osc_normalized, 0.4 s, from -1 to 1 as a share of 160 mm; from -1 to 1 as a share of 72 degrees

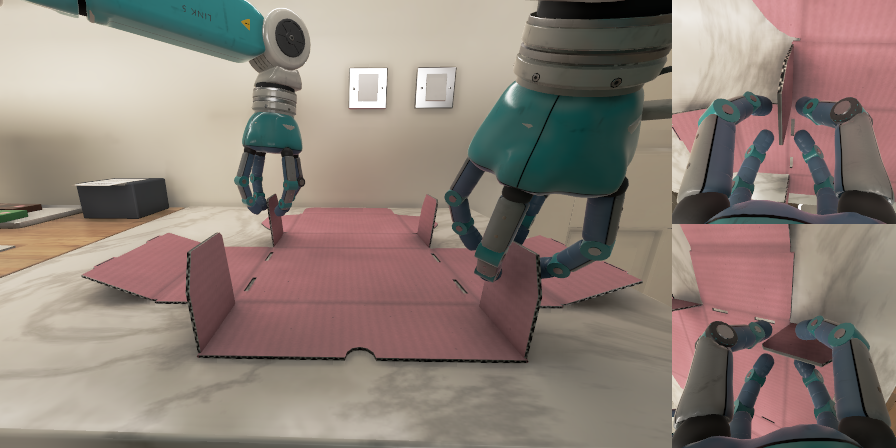R 400 -103 65, 43 -4 -90, -69 63 -36, 33, tips 0 -23 123, 23 0 123, 0 23 123, -23 0 123. L 573 148 63, -6 8 -100, 76 -65 -9, 32, tips 0 23 123, 23 0 123, 0 -23 123, -23 0 123. Base. Head 6 15. Camera 171 10 145, 96 10 -26, 10 -99 0

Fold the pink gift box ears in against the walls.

[-0.003, 0.009, -0.003, 0.000, 0.000, 0.000, 0.65, 0.000, 0.043, 0.000, -0.028, 0.000, 0.000, 0.000, -0.021, 0.000, 0.025, 0.000, 0.000, 0.007, -0.016, 0.007, 0.000, 0.000, 0.000, 0.67, 0.000, -0.042, -0.002, -0.029, 0.000, 0.000, 0.000, 0.030, -0.001, 0.023, 0.000, -0.002, 0.000, 0.000, 0.000, 0.000, 0.000]
